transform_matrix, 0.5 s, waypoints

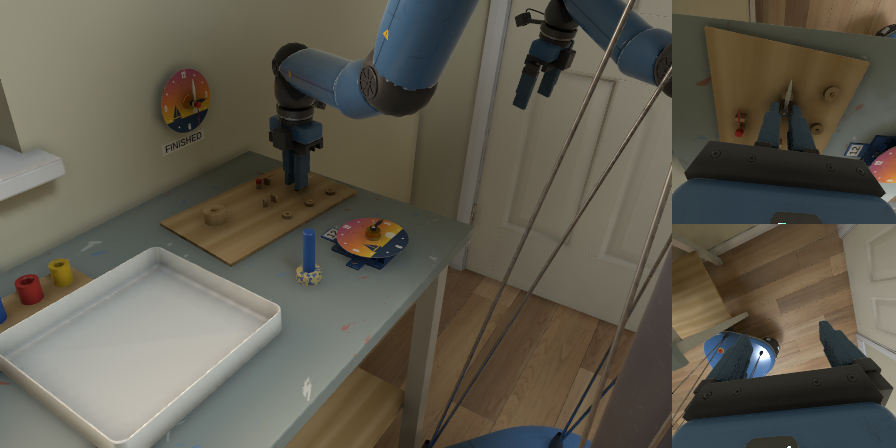R 546 -240 147, 16 5 -99, 43 -90 3, 94. L 539 288 32, 0 0 -100, -86 -51 0, 16. Base. Camera -411 560 544, 80 -30 -53, -34 -94 2
right matrix: 0.890 0.426 0.163 0.546 0.424 -0.904 0.048 -0.240 0.168 0.026 -0.985 0.147; gripper: 0.094
left matrix: 0.506 -0.863 0.001 0.539 -0.863 -0.506 0.002 0.288 -0.001 -0.001 -1.000 0.032; gripper: 0.016
base: 0.000 0.000 0.000

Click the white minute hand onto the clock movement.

right matrix: 0.890 0.426 0.163 0.545 0.424 -0.904 0.048 -0.240 0.168 0.026 -0.985 0.147
left matrix: 0.506 -0.862 0.002 0.538 -0.862 -0.506 0.002 0.286 -0.001 -0.002 -1.000 0.046; gripper: 0.000
